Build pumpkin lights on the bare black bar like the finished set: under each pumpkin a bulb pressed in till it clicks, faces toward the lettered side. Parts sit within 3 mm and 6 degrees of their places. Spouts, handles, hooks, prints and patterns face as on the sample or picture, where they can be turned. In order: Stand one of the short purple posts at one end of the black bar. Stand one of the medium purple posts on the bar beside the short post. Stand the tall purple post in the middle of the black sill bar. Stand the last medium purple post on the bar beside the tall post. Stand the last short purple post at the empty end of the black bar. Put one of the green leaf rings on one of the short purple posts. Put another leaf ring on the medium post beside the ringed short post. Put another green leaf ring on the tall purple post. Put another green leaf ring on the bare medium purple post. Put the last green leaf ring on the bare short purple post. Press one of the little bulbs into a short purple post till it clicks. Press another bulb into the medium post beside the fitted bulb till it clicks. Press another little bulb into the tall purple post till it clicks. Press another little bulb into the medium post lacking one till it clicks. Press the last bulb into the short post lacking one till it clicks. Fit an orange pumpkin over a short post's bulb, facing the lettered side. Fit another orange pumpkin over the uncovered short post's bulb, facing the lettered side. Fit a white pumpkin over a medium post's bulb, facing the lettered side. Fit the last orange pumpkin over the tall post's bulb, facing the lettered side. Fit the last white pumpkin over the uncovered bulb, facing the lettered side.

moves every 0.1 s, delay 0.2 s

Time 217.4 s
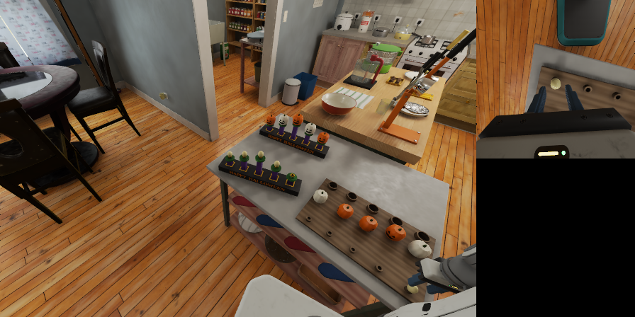C544 R640671279500600500409500541038e599531262

hold
hold
R500508500
R500516499
R501520499
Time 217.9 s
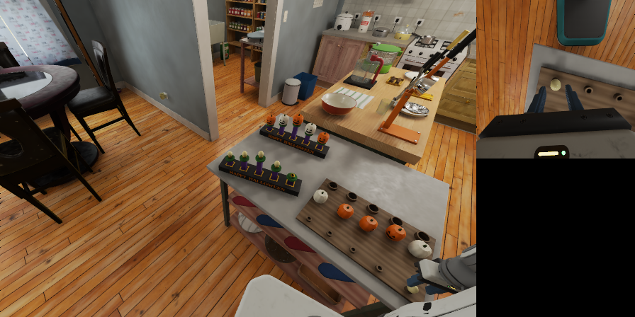C544 R640672279500600500409500541038e600532262

R501517500
R500510500
hold
hold
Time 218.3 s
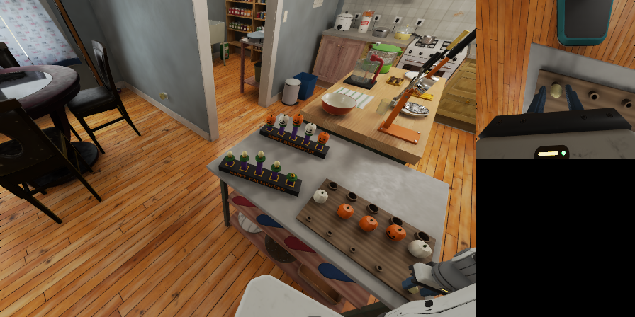C544 R640679279500600500409500541038e605536264

R499500500500500500462
hold
hold
hold
hold
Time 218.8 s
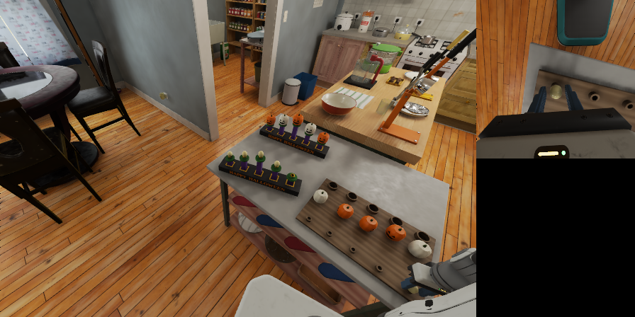C544 R640679279500600500409500541028e605536265

hold
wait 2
R500492500
R499483502
R491474512
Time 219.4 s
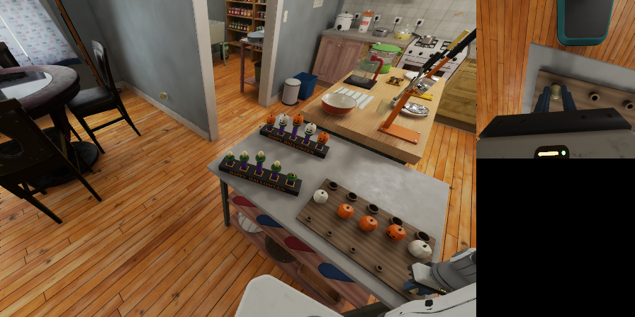C544 R640679279500600500409500541022e604535264

R482471525
R474473537
R469478543
R467483545
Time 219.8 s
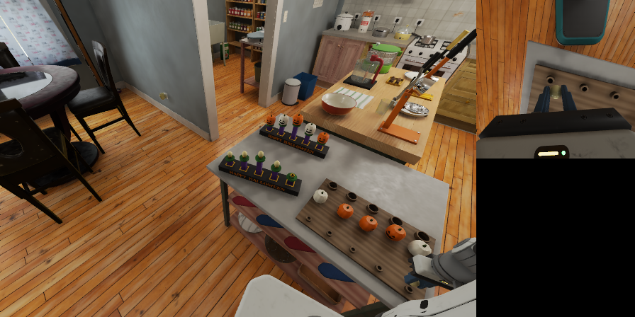C544 R635669286500600500409500541022e593529265

R466486546
R466487546501500501500
R466488546
R466488547
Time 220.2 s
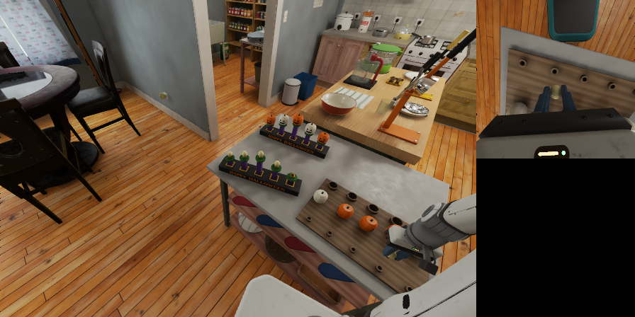C544 R622662304500600500409500541022e582526271

R466488547501500501500
R466488547
R467488547501500502500
R467489547
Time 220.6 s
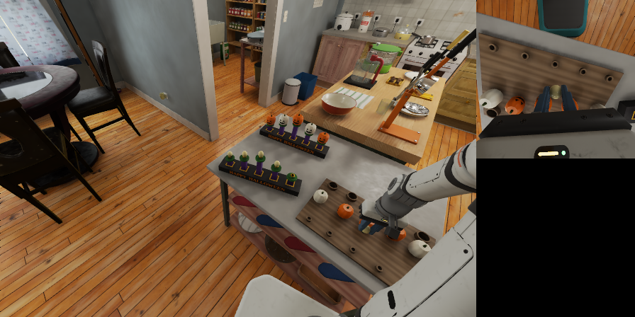C544 R607656325500600500409500541022e574525277

R466489547
R466488547
R466488547
R467488546
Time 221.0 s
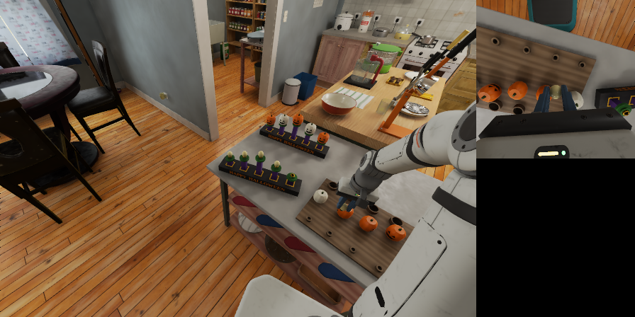C544 R595652342499600501409498541022e568527284

R467489547501500501500
R466490547
R466492547
R466497547500500501500
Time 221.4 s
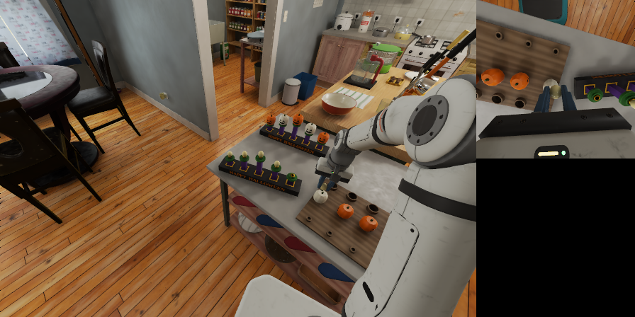C544 R582647361498600501409498541022e562531293

R467503545
R473515537
R481525527
R490526514
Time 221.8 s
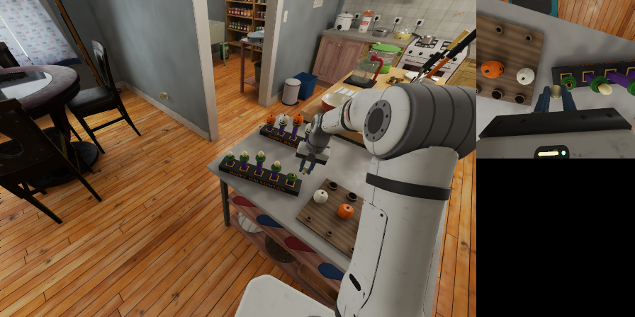C544 R568647380497600501409497541022e558538304

R496519505
R500509500
hold
hold
